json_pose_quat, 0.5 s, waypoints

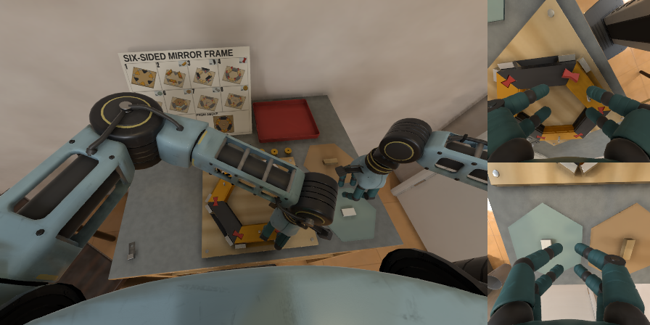R 321 -338 80, 0 0 -100, 100 1 0, 16, tips 19 -16 131, 19 16 131, -19 16 131, -19 -16 131. L 244 -109 76, 10 11 -99, -80 60 -1, 46, tips 19 30 114, 19 -33 118, -19 -34 119, -19 33 118. Base. Head -5 58. Camera 121 -9 587, 53 -5 -85, -9 -100 0
{"right": {"position": [0.321, -0.338, 0.080], "rotation": [0.001, -0.705, -0.709, -0.001], "gripper": 0.016, "thumb": [0.019, -0.016, 0.131], "index": [0.019, 0.016, 0.131], "middle": [-0.019, 0.016, 0.131], "ring": [-0.019, -0.016, 0.131]}, "left": {"position": [0.244, -0.109, 0.076], "rotation": [0.067, -0.446, 0.892, 0.027], "gripper": 0.046, "thumb": [0.019, 0.030, 0.114], "index": [0.019, -0.033, 0.118], "middle": [-0.019, -0.034, 0.119], "ring": [-0.019, 0.033, 0.118]}, "base": [0.000, 0.000, 0.000], "head": [-0.088, 1.012]}

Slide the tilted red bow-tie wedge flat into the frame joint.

{"right": {"index": [0.019, 0.016, 0.132]}, "left": {"position": [0.251, -0.110, 0.050], "rotation": [0.083, -0.282, 0.955, 0.025], "gripper": 0.033, "thumb": [0.019, 0.023, 0.109], "index": [0.019, -0.023, 0.111], "middle": [-0.019, -0.024, 0.111], "ring": [-0.019, 0.023, 0.111]}}
